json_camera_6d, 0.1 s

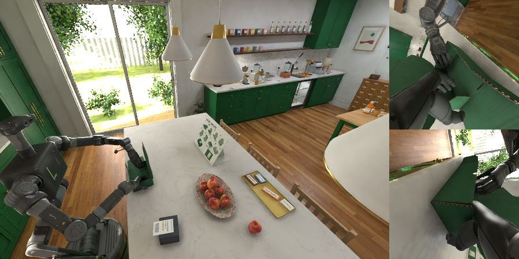R -377 433 1249, 64 48 61, -40 -46 79, 31, tips 15 24 124, 21 70 125, 4 70 126, -13 70 121, -28 72 109. L -483 297 1391, 35 70 62, -43 -47 77, 62, tips 15 -8 124, 21 -86 125, 4 -85 126, -13 -86 122, -27 -88 109. Base. Camera 1042, -1 -85 -53
{"right": {"position": [-0.377, 0.433, 1.249], "rotation": [-0.657, 0.747, 0.105, -0.402, -0.464, 0.789], "gripper": 0.031, "thumb": [0.015, 0.024, 0.124], "index": [0.021, 0.070, 0.125], "middle": [0.004, 0.070, 0.126], "ring": [-0.013, 0.070, 0.121], "little": [-0.028, 0.072, 0.109]}, "left": {"position": [-0.483, 0.297, 1.391], "rotation": [-0.834, 0.535, -0.135, -0.425, -0.469, 0.774], "gripper": 0.062, "thumb": [0.015, -0.008, 0.124], "index": [0.021, -0.086, 0.125], "middle": [0.004, -0.085, 0.126], "ring": [-0.013, -0.086, 0.122], "little": [-0.027, -0.088, 0.109]}, "base": [0.000, 0.000, 0.000]}

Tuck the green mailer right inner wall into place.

{"right": {"position": [-0.376, 0.424, 1.242], "rotation": [-0.680, 0.730, 0.070, -0.419, -0.465, 0.780], "gripper": 0.031, "thumb": [0.014, 0.024, 0.124], "index": [0.021, 0.070, 0.125], "middle": [0.005, 0.070, 0.126], "ring": [-0.013, 0.070, 0.121], "little": [-0.028, 0.072, 0.109]}, "left": {"position": [-0.503, 0.274, 1.371], "rotation": [-0.782, 0.573, -0.244, -0.532, -0.411, 0.740], "gripper": 0.062, "thumb": [0.015, -0.007, 0.124], "index": [0.021, -0.086, 0.125], "middle": [0.004, -0.085, 0.126], "ring": [-0.013, -0.086, 0.122], "little": [-0.027, -0.088, 0.109]}, "base": [0.000, 0.000, 0.000]}
